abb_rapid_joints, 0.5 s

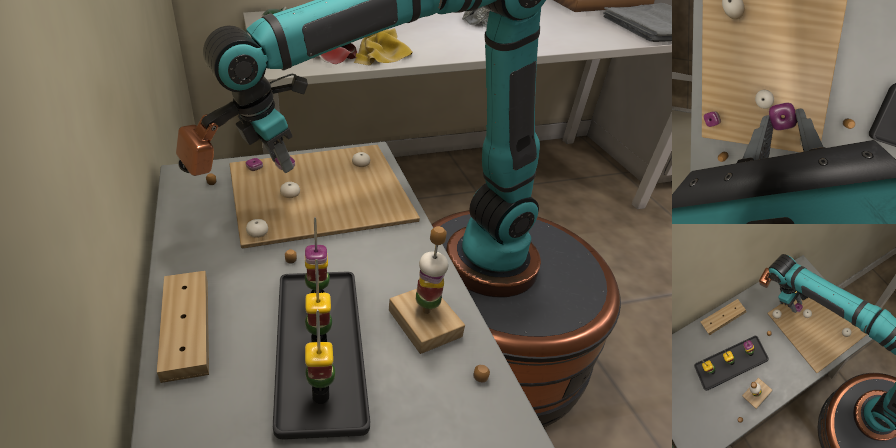R joints -31 7 93 -3 97 -7, 584 302 131, -24 -19 -95, -62 79 -1, 33. Camera 397 1142 660, 8 -78 -63, -100 -9 0
MoveAbsJ [-31.0,7.4,93.2,-2.6,96.9,-6.9], vmax, fine, tool0;
g_MoveTo 33.3;

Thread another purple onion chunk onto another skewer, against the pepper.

MoveAbsJ [-39.7,11.9,81.2,4.8,104.1,16.5], vmax, fine, tool0;
g_MoveTo 27.6;
